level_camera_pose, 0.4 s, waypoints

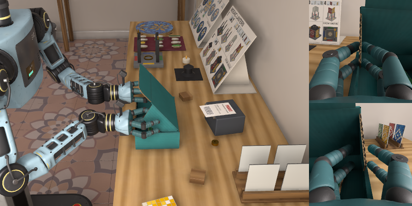R -1 662 933, 100 -1 -1, -1 3 -100, 25, tips 18 -21 131, 19 21 131, -19 21 131, -19 -20 131. L -8 659 1138, 100 -1 7, 7 -3 -100, 0, tips 19 6 130, 19 -6 130, -19 -6 130, -19 6 130. Base. Camera 766, 0 53 85, 100 1 0
R500665483600499499499503400025t500500500i500500500m500500500r500500500 L498665534600499507507497400000t500500500i500500500m500500500r500500500 B500500500

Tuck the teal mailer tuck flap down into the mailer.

R492665483600503505505501400025t500499500 Lt500476484i500536472m500536470r500465473
